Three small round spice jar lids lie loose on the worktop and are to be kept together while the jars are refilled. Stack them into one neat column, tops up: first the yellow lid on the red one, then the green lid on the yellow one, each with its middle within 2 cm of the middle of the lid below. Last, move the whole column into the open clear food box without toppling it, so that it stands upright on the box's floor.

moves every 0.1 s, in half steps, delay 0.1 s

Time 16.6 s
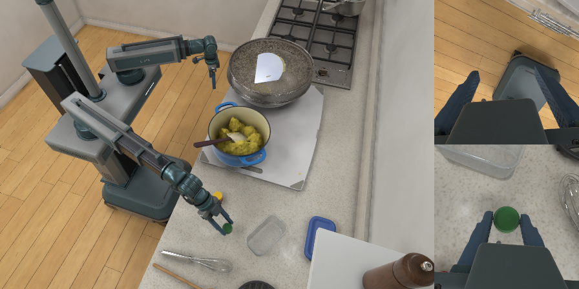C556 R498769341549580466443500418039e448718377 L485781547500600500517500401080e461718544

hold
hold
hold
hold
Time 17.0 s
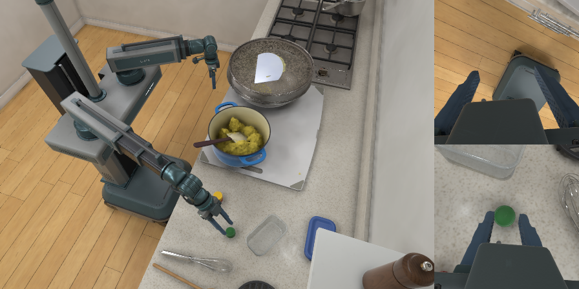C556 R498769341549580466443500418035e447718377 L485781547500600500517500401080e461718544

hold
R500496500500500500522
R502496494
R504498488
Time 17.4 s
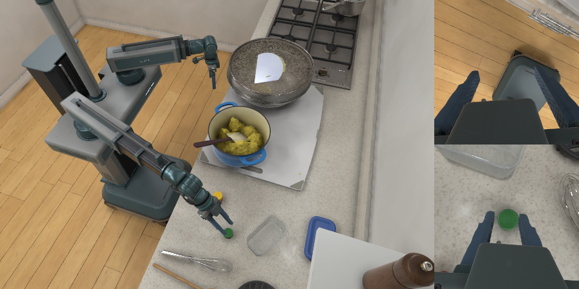C556 R498769341549580466443500418035e448718377 L485781547500600500517500401080e461718544

R503498490
hold
hold
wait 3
R499502502 L498502499
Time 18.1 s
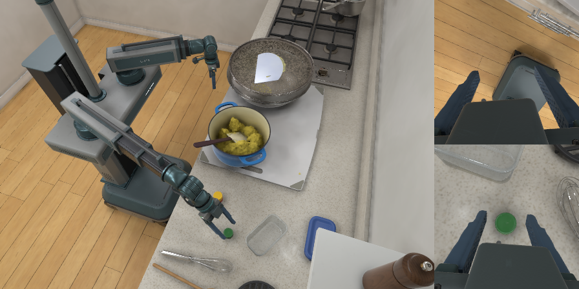C556 R499769339549580466443500418057e448718375 L485781547500600500517500401080e461718544

R497514500e500518503 L498516499e498518499
R497532500e499534502 L499532502e498534499
R498542499e500544500 L499542502e499544502
R500540500e502544501 L499542502e499544502
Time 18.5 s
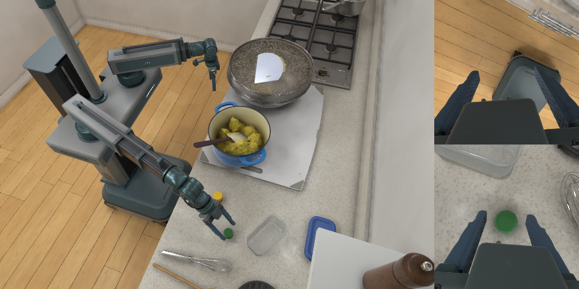C556 R499773339549580466443500418057e448722376 L485786547500600500517500401080e461722544

R499528502e500532503 L497530500e498532499
hold
hold
hold
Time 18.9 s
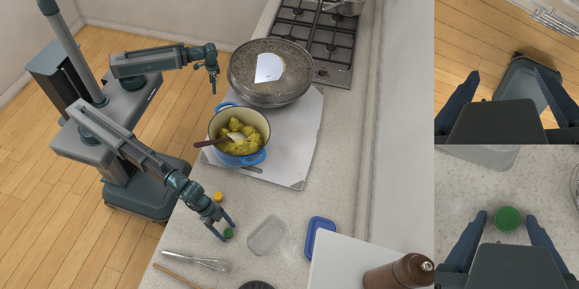C556 R499779339549580466443500418057e448728376 L485791547500600500517500401080e460728544

hold
R498496499500500500479 L500498500
hold
hold
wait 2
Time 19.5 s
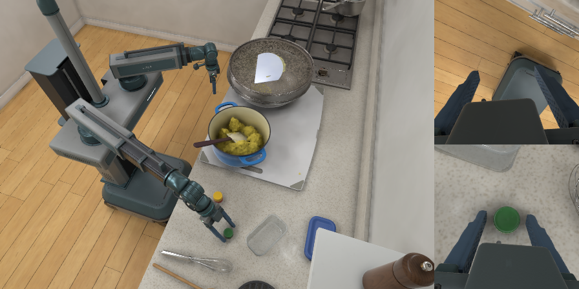C556 R499779339549580466443500418057e448728375 L485791547500600500517500401080e461728544

hold
hold
hold
R499492502500500500496 L497492500
R499480502e500482503 L497480500e497482500
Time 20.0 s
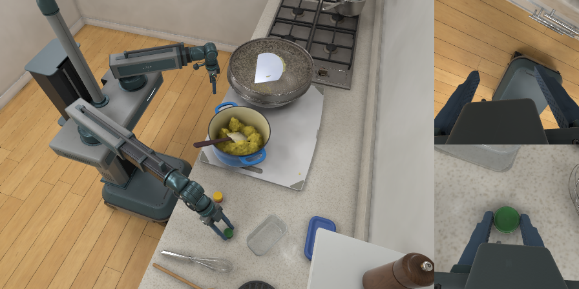C556 R499778339549580466443500418038e448728375 L485791547500600500517500401080e461728544

R497464500e500466503 L499464502e497466500
R497454500e499458502 L499454502e500458500
R497454500e499458502 L497454500e498458499
R499466502e500468503 L497466500e498468499
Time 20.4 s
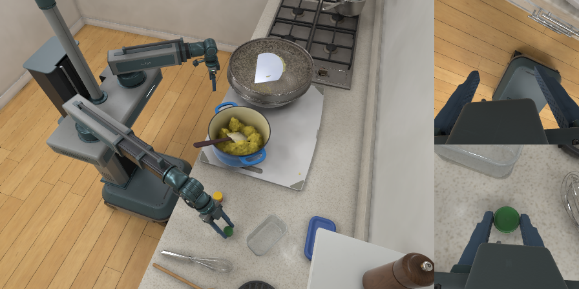C556 R499772339549580466443500418038e448722376 L485784547500600500517500401080e461722544

hold
hold
hold
hold
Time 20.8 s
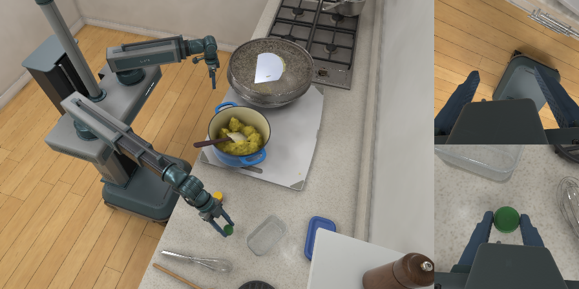C556 R499769339549580466443500418038e449718376 L485781547500600500517500401080e461718544

R492486524495496494500
R484478551491492488500
R476478582493488490500
R473486600496486492500
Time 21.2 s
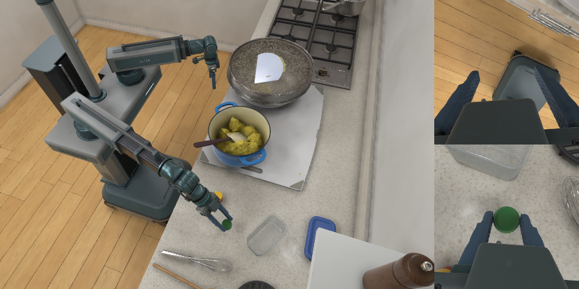C556 R498766346554576465446499416038e445718381 L485781547500600500517500401080e461718544

R473492602500486497500
R475498594500486500500
R479504582502486504500
R481508568504490505500
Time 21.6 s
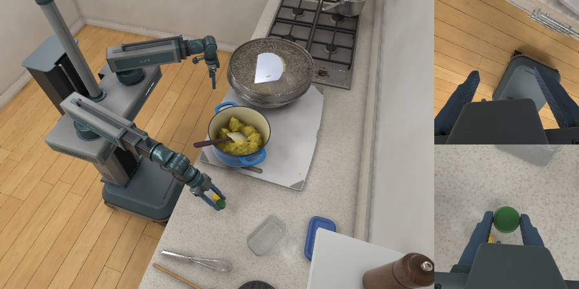C556 R493766366558575469454499411038e435718397 L485781547500600500517500401080e461718544

R487512550506492509500
R492516531506494512500
R495514516504498511500
R496510505504500508500
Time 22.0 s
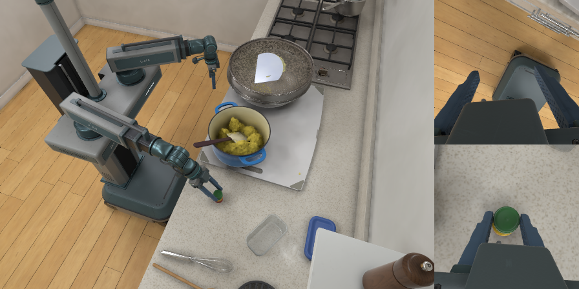C556 R490769375555580475459500409038e434718403 L485781547500600500517500401080e461718544

R496504502
hold
hold
hold
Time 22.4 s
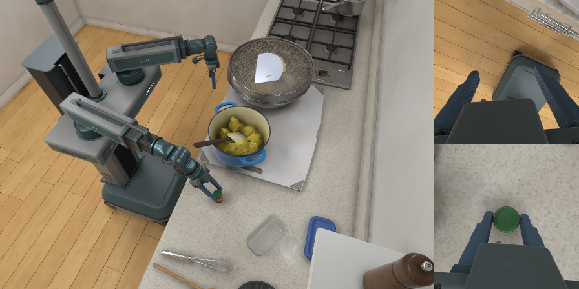C556 R490770376553581476459500409038e435718403 L485781547500600500517500401080e461718544

R498500499500500500518
R498500499500500503500
R498508499504502508500
R498518499506504515500
R500524500509506522500
R497526500511506526500
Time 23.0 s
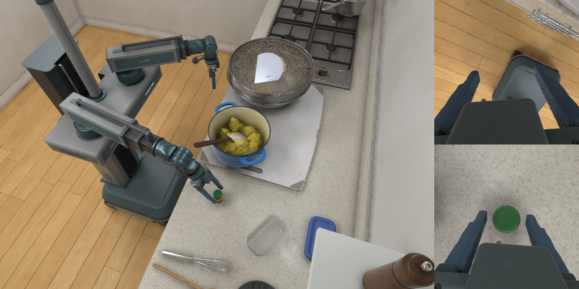C556 R490772376548585478458500409056e438718402 L485781547500600500517500401080e461718544

R497526500512506527500
R497522500514506525500
R497516500512506521500
R497510500510504517500
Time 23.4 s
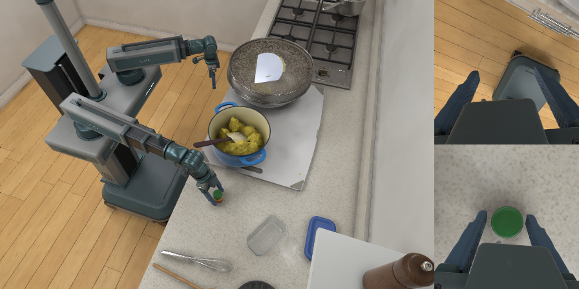C556 R490777376531594483454500411056e448718398 L485781547500600500517500401080e461718544

R496506502508502513500
R497504500506502509500
R499500502
hold
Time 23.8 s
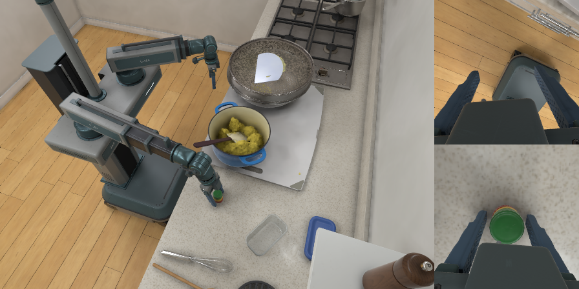C556 R490779376521597488452500412056e454718395 L485781547500600500517500401080e461718544

hold
hold
R498498499500500500478
hold
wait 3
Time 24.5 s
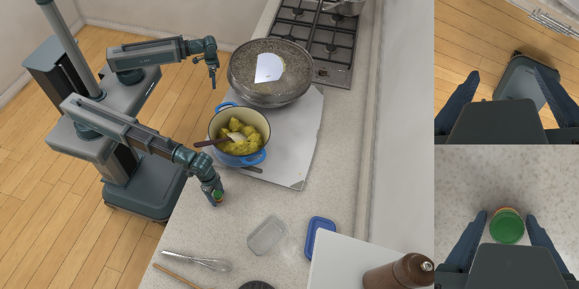C556 R490779376521597489452500412056e455718395 L485781547500600500517500401080e461718544

hold
hold
hold
R497498500500500500495
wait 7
R499492502 L500494500
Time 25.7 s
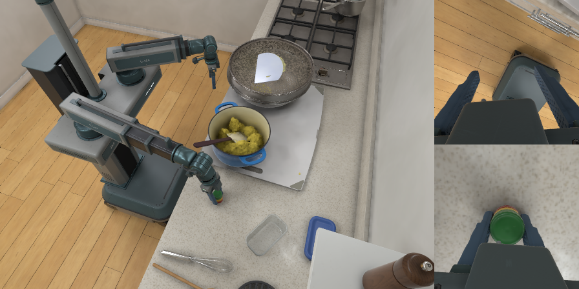C556 R490780376520597489452500412039e455718395 L485781547500600500517500401080e461718544

R499480502e499484502 L500482500e500484500
R497464500e499468502 L497464500e498468499
R497448500e496458502 L497448500e497458500
R497438500e492452504 L497438500e497452500
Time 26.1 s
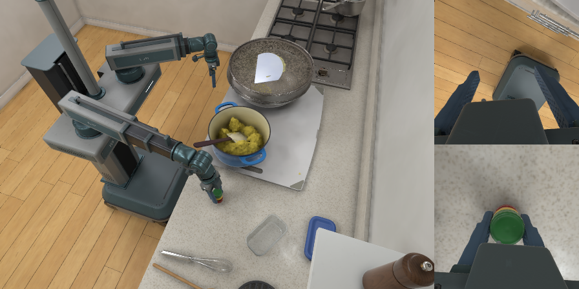C556 R490775376521597489452500412039e455715395 L485777547500600500517500401080e461715544

R497436500e494454505 L498438499e500454500
R498438499e495454504 L497438500e498454499
R498442499e500454500 L499440502e500454500
R500452500e507454498 L499450502e500454500
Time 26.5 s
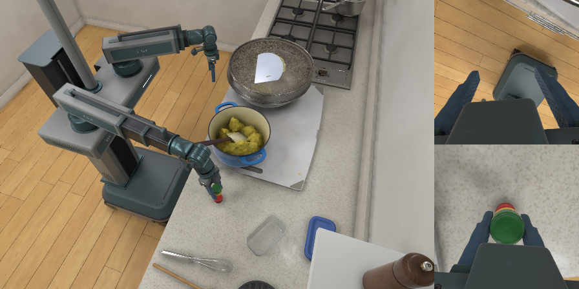C556 R490765376522597488452500412039e454705395 L485767547500600500517500401080e461705544

R499470502e506472499 Le500472500
Re502490501 L498488499
hold
hold
hold
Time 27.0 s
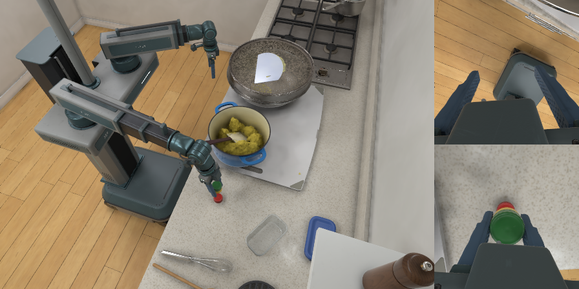C556 R490760376521597489452500412039e455699395 L485762547500600500517500401080e461699544

R497500500 L497500500
R497510500e499514502 L497510500e499514502
R497526500e500530500 L499528502e499530502
R498544499e503542500 L499544502e500542500
R500554500e504546498 L499554502e500546500
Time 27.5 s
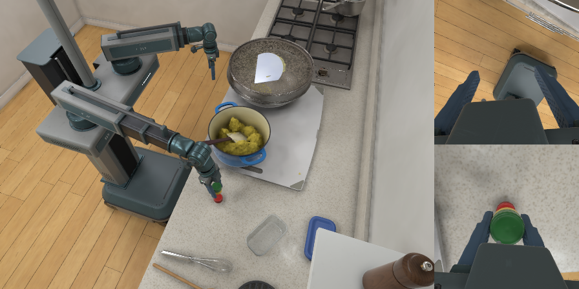C556 R490764376521597489452500412039e454702395 L485766547500600500517500401080e461702544

R500558500e505548496 L498558499e498548499
R497556500e503546500 L498558499e498546499
R497554500e500546500 L497556500e498546499
R497546500e496546502 L497548500e499546502
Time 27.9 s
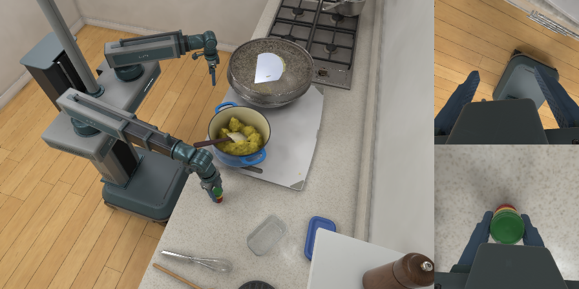C556 R490774376519597489452500412039e455712395 L485776547500600500517500401080e461712544

R499530502e495534504 L499532502e499534502
R501498498500500500500 L500498500
L497500500
R499498502
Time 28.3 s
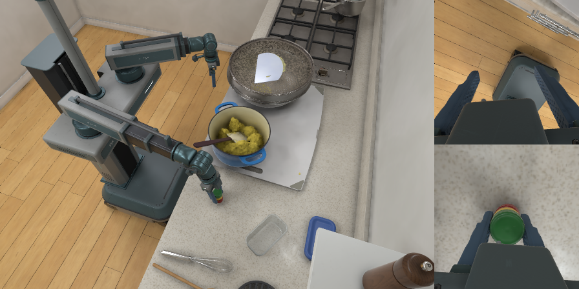C556 R490776376520597490452501412039e455715394 L485778547500600500517500401080e461715544

L498496499
hold
R499496502498500499500
R497494500495500494500
R494490501493500490500
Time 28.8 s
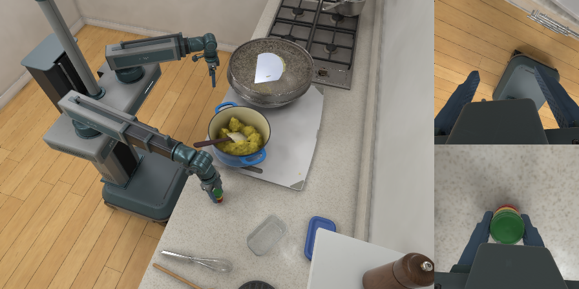C556 R490776376521597489452500412039e455715395 L485778547500600500517500401080e461715544

R488492506
R481496508498500499500
R481502508502500504500
R485504506504500508500
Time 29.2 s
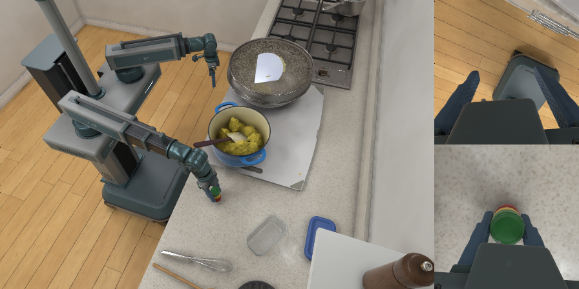C556 R487775377524596486452500412039e450715397 L485778547500600500517500401080e461715544

hold
R496500502502500504500
hold
hold
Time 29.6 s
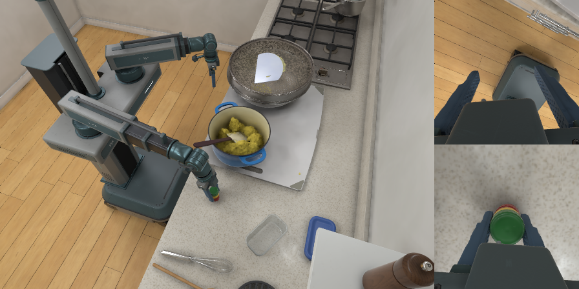C556 R486776378520597489452500412039e451715397 L485778547500600500517500401080e461715544

hold
hold
hold
hold
R498498499498500499509
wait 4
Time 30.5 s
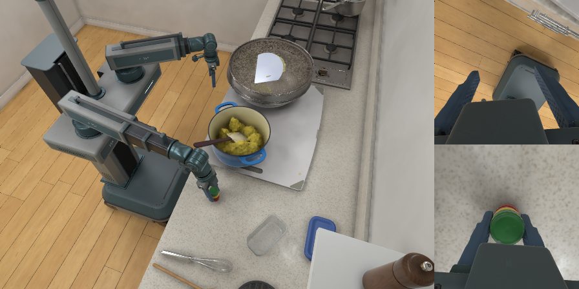C556 R486776378520597488452499412039e451715397 L485778547500600500517500401080e461715544

hold
hold
R499502502 L499502502
R499510502e500514500 L499510502e500514500
R497518500e498520499 L497518500e500520500
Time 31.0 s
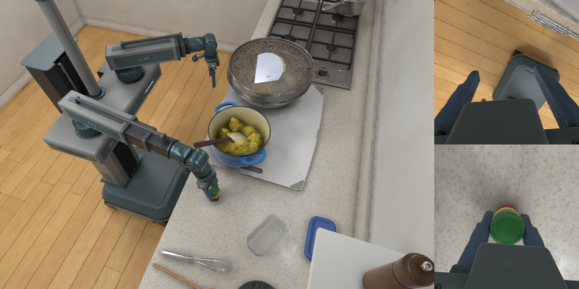C556 R486777378520597488452499412039e451715397 L485778547500600500517500401080e461715544

R498516499e500518497 L498516499e500518500
hold
hold
hold
